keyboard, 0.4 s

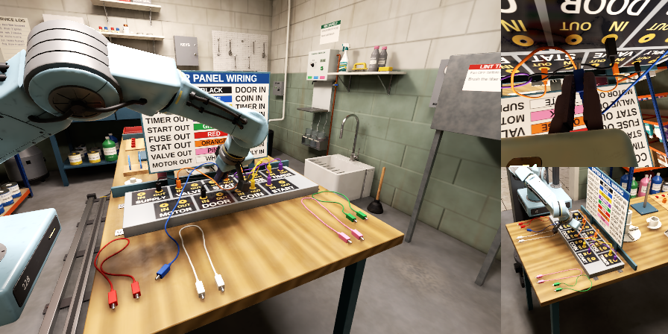R -87 264 624, -42 82 40, -71 -1 -71, 11. Base. Camera 358, 0 35 94, 100 -1 0

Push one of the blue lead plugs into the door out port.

> f21 w3 i1 j1 x11
